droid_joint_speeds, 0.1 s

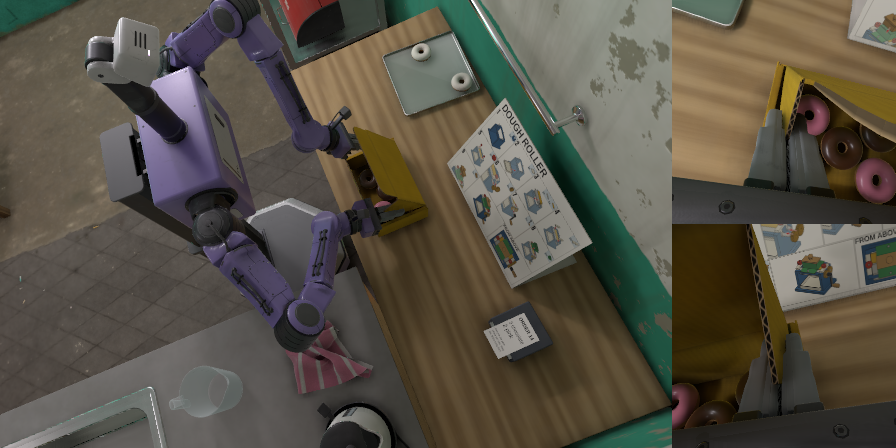R joints 90 71 45 133 -47 76 97, 490 -256 118, 94 1 -34, 0 -100 -3, 7. L joints 133 -12 47 112 60 59 117, 464 -40 154, 64 4 -77, 10 -99 3, 6. Torso joints 802. Base. Camera 405 -706 1410, -7 35 -94, 93 -31 -18

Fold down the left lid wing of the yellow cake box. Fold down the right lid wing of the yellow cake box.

[0.00, 0.00, 0.00, 0.00, 0.00, 0.00, 0.00, 1.00, 0.00, -0.02, 0.00, -0.04, 0.06, 0.01, -0.11, 0.74, 0.000, 0.000, 0.000, 0.00]
